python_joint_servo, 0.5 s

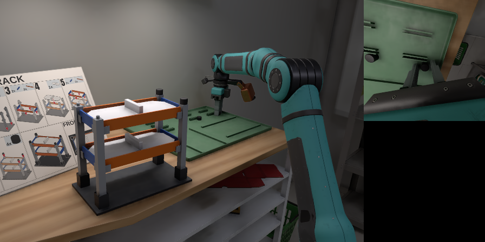R joints 54 28 71 0 81 128, 571 -703 17, 0 0 -100, -4 -100 0, 31. Camera 220 653 446, 34 -88 -33, -93 -38 4
arm.servo_j([0.944, 0.483, 1.241, 0.006, 1.414, 2.234])
arm.gripper.move(0.031)

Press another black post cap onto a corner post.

arm.servo_j([0.943, 0.482, 1.234, 0.000, 1.421, 2.237])
arm.gripper.move(0.000)
